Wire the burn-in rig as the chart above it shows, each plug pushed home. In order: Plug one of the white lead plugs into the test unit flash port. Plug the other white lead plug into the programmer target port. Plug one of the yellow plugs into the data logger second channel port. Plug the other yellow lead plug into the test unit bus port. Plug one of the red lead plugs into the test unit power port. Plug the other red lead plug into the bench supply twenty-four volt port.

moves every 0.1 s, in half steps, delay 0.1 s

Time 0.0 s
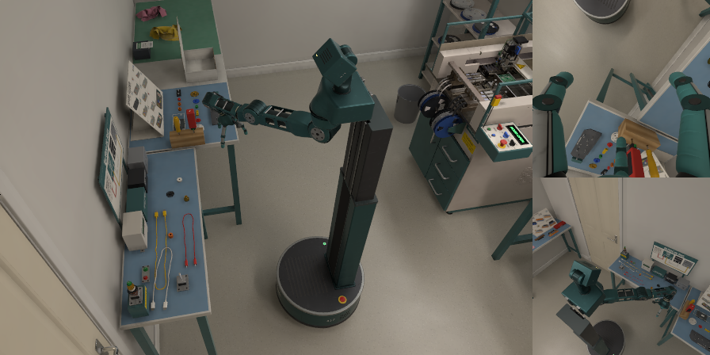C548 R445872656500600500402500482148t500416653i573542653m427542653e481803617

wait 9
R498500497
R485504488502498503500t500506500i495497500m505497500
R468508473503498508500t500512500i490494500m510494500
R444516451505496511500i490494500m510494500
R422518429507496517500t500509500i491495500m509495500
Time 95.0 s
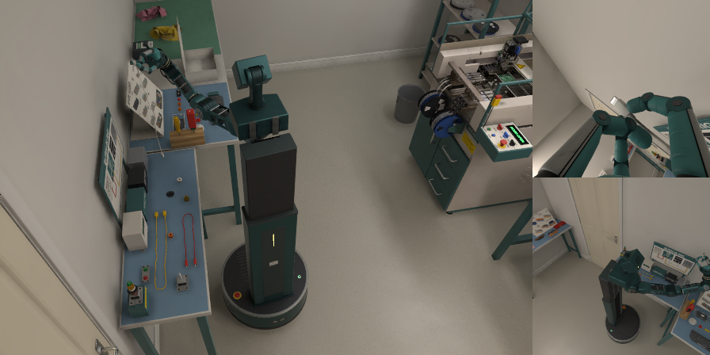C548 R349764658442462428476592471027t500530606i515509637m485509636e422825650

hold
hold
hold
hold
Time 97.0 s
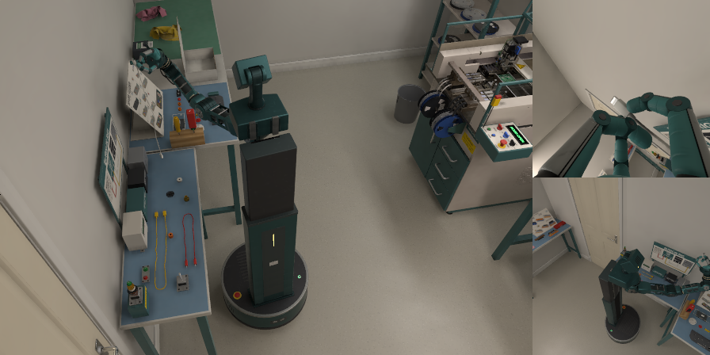C548 R349764658442462428476592471027t500530606i515509637m485509636e422825650

hold
hold
hold
hold
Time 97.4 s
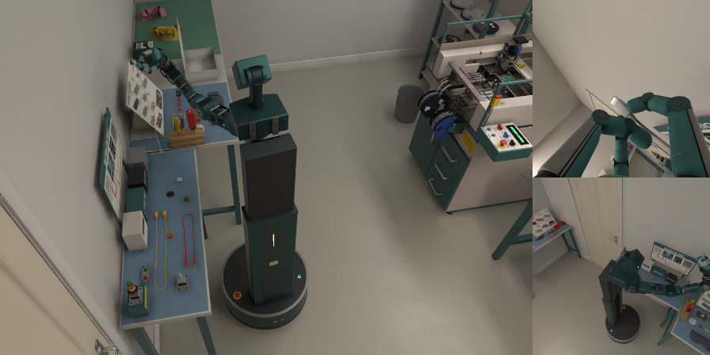C548 R349764658442462428476592471027t500530606i515509637m485509636e422825650

hold
hold
hold
hold
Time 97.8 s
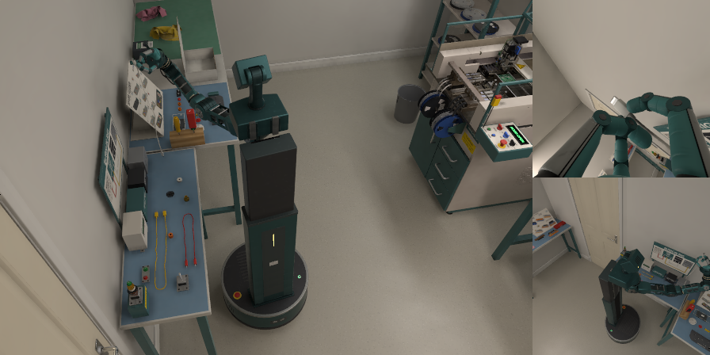C548 R349764658442462428476592471027t500530606i515509637m485509636e422825650

hold
hold
hold
hold
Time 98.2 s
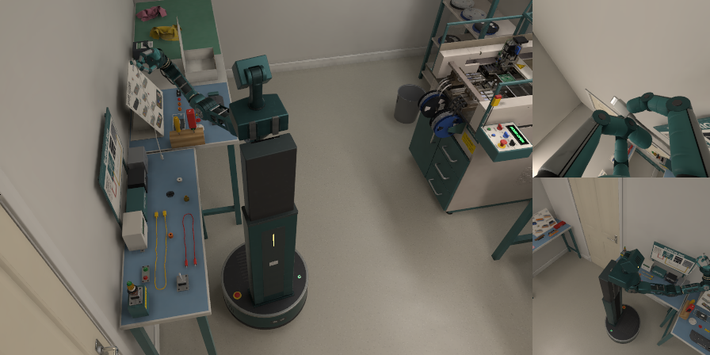C548 R349764658442462428476592471027t500530606i515509637m485509636e422825650

hold
hold
hold
hold
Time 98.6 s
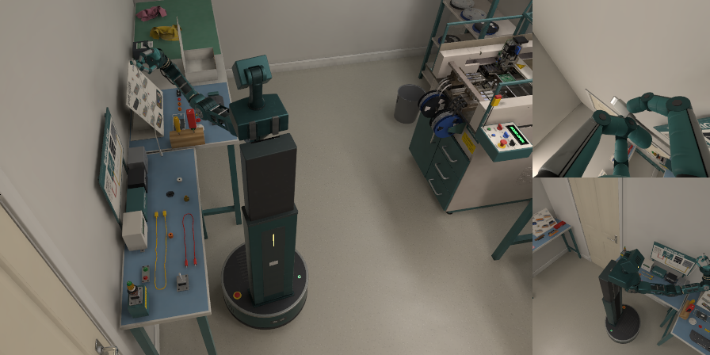C548 R349764658442462428476592471027t500530606i515509637m485509636e422825650

hold
hold
hold
hold
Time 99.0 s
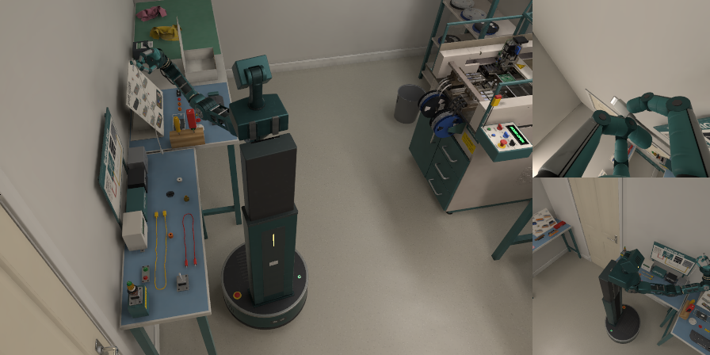C548 R349764658442462428476592471027t500530606i515509637m485509636e422825650

hold
hold
hold
hold
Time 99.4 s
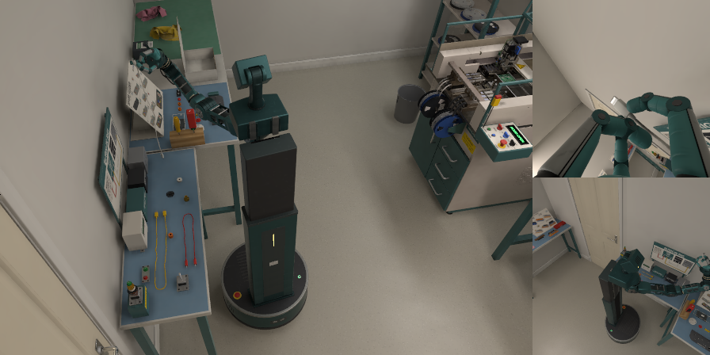C548 R349764658442462428476592471027t500530606i515509636m485509636e422825650

hold
hold
hold
hold
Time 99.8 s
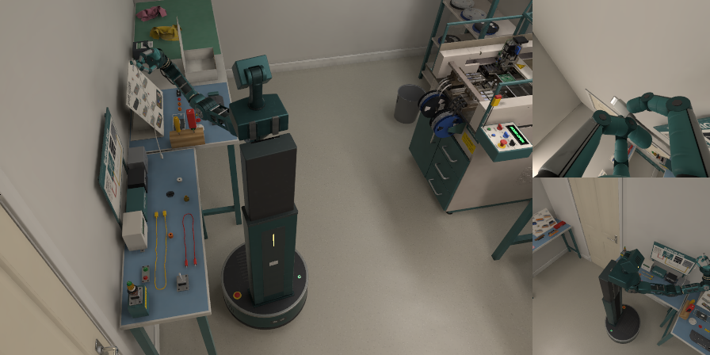C548 R349764658442462428476592471027t500530606i515509637m485509636e422825650

hold
hold
hold
hold
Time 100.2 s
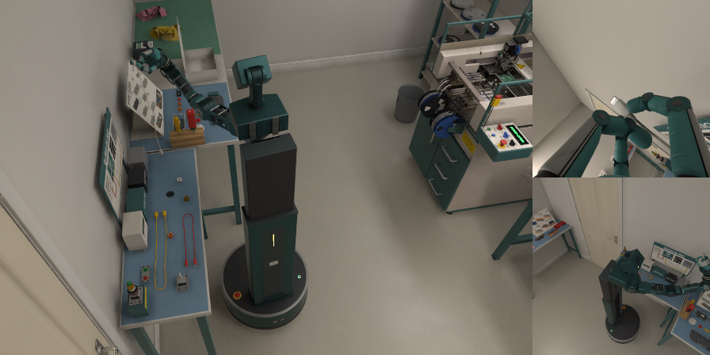C548 R349764658442462428476592471027t500530606i515509637m485509636e422825650

hold
hold
hold
hold
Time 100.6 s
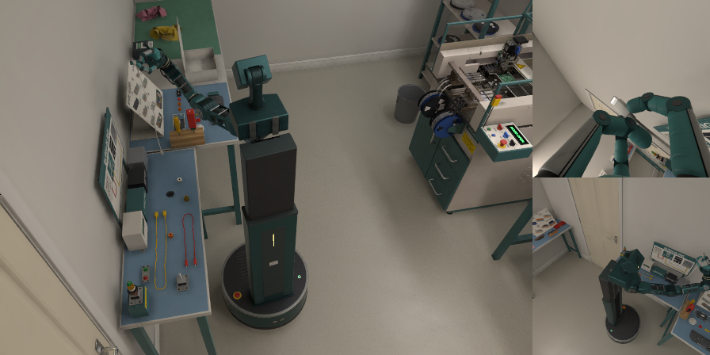C548 R349764658442462428476592471027t500530606i515509637m485509636e422825650

hold
hold
hold
hold
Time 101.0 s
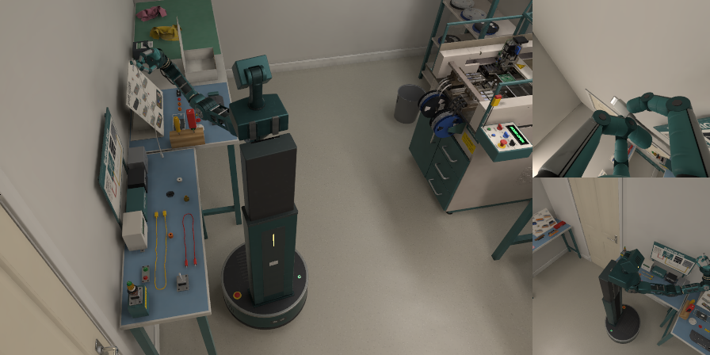C548 R349764658442462428476592471027t500530606i515509637m485509636e422825650

hold
hold
hold
hold
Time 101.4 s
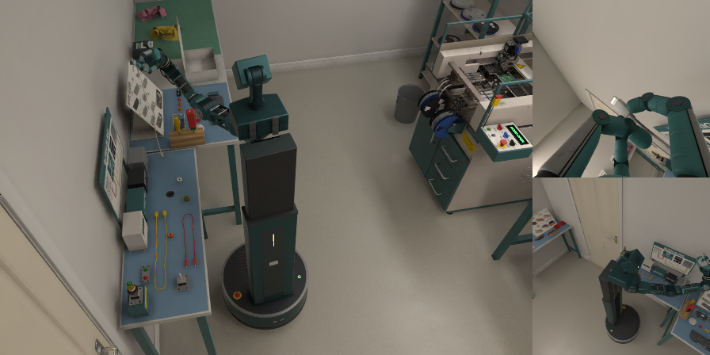C548 R349764658442462428476592471027t500530606i515509637m485509636e422825650

hold
hold
hold
R511524491498490501500
R520550480497480502500
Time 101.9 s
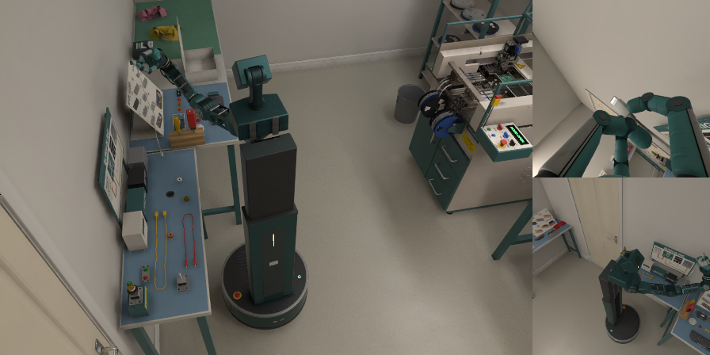C548 R349764658442462428476592470027t500530606i515509637m485509636e422826650

R527570472496474501500
R532572472496472501500
R540574473498472501500
R544572476502474499500
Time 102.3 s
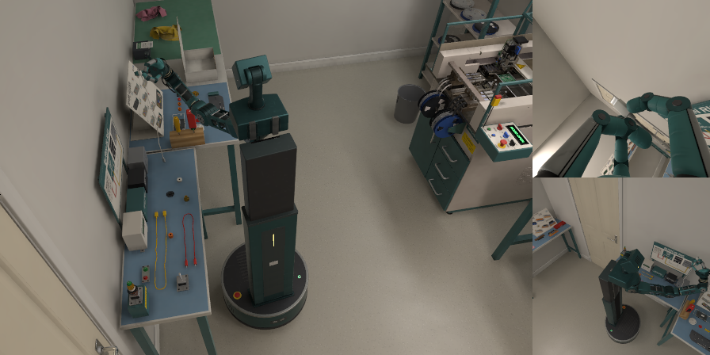C548 R356778653457459420481591463027t500530606i515509637m485509636e423835647

R550568481505478497500
R555568485508482494500
R559566487510484493500
R559564487512484492500
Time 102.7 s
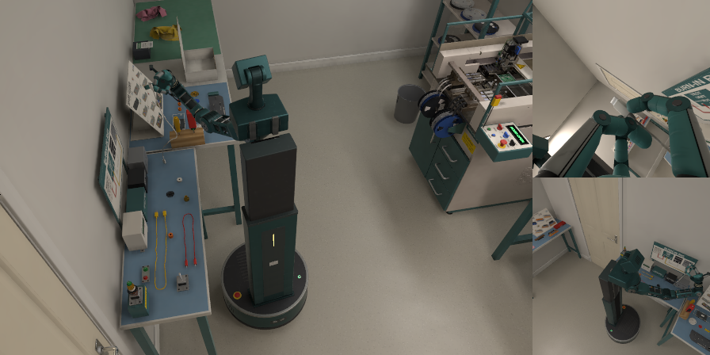C548 R366793649468463413489593465027t500530606i515509637m485509636e429846646

R559564487512484489500
R557564488511486488500
R556566487511490488500
R554568483514496488500
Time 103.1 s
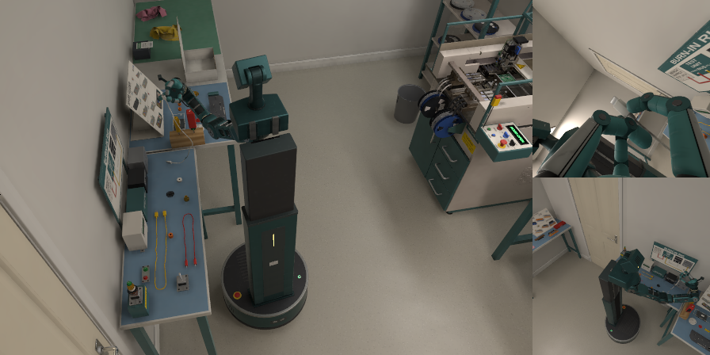C548 R379807646474472407500596472027t500530606i515509637m485509636e436855645

R546572479517506489500
R538572475519518489500
R527570468522532493500
R516568463523542494500
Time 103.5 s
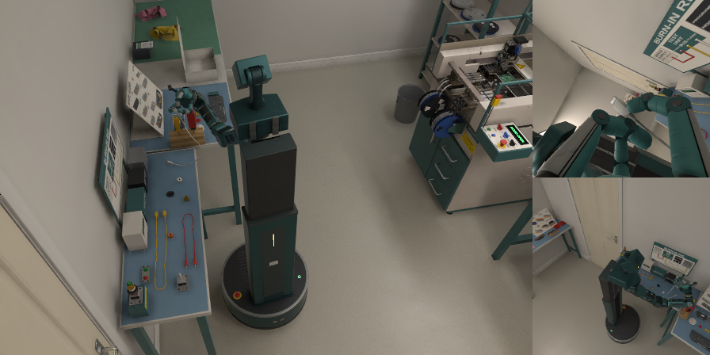C548 R388822641465486407506598483027t500530606i515509637m485509636e447868639

R507566460524548496500
R501564458525554498500
R498564458525556498500
R498568453521556496500
